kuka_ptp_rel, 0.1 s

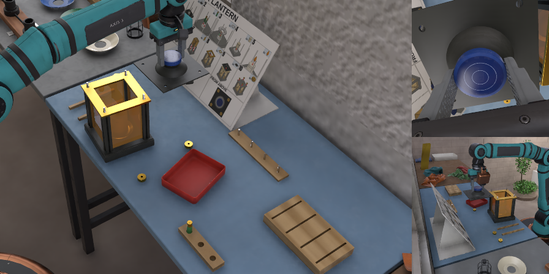R joints 18 11 76 0 93 -85, 731 -219 1062, 0 0 -100, -92 40 0, 57. Base. Camera -427 -956 2105, 63 33 -70, 50 -86 4

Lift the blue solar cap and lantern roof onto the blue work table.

PTP_REL {A1 0.01, A2 0.10, A3 2.62, A4 0.00, A5 -2.71, A6 -0.02}
GRIP(47.3)
